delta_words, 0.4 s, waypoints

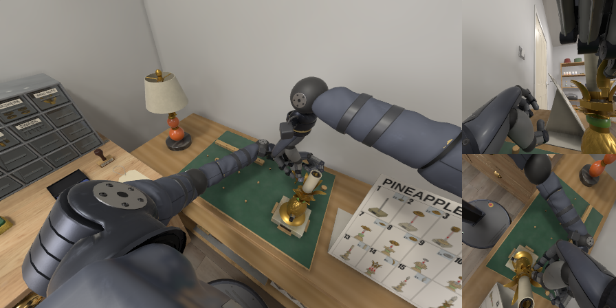R 184 374 290, 49 78 -39, -63 63 46, 0, tips 15 39 124, 16 55 126, 6 43 72, -10 41 63, -21 39 57. L 293 468 342, 49 45 -74, -73 68 -7, 11, tips 18 -28 106, 18 -66 108, 7 -43 74, -10 -40 66, -21 -39 59. Base. Camera 612, 0 71 70, 100 0 0

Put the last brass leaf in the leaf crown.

R right 9 down 6 near 7 tipnear 3 tipright 3t501502500i500498499m500500500r500500500l500500500 L right 0 open 1t500500500i500500500m500500499r500500500l499500500 B500500500
